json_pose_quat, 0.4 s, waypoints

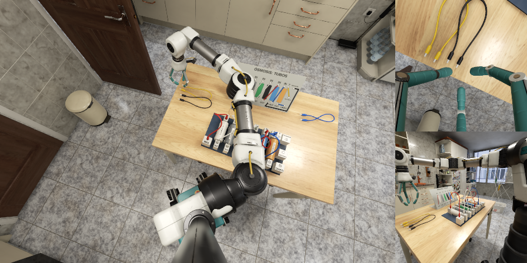R 691 -238 209, -1 0 -100, -68 73 1, 36, tips 0 -24 199, 21 12 200, -21 12 200. Base. Camera 48 -33 1121, 32 -16 -93, -44 -90 0
{"arm": {"position": [0.691, -0.238, 0.209], "rotation": [0.005, 0.365, -0.931, -0.002], "gripper": 0.036, "thumb": [0.000, -0.024, 0.199], "index": [0.021, 0.012, 0.200], "middle": [-0.021, 0.012, 0.200]}, "base": [0.000, 0.000, 0.000]}

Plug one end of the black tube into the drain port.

{"arm": {"position": [0.716, -0.250, 0.062], "rotation": [0.002, 0.375, -0.927, 0.000], "middle": [-0.020, 0.012, 0.199]}}
